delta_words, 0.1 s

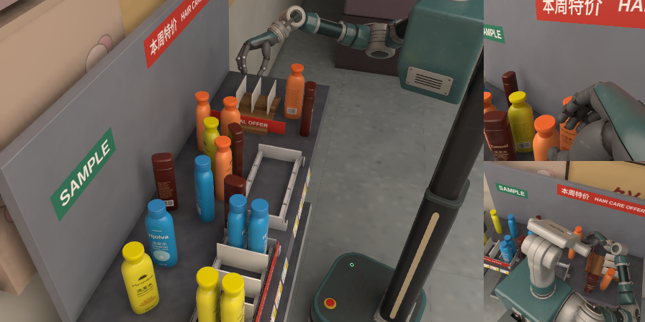R 41 700 1239, -15 74 -65, -96 -26 -7, 32, tips 15 23 125, 21 70 126, 4 69 126, -13 70 122, -27 72 110. Base. Camera 975, 1 65 76, 100 -1 0

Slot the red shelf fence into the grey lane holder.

R left 3 down 28 away 13 tipaway 10 ccw 13 tipleft 5 close 4t500503500i500497500m500498500r500498500l500498500 B500500500
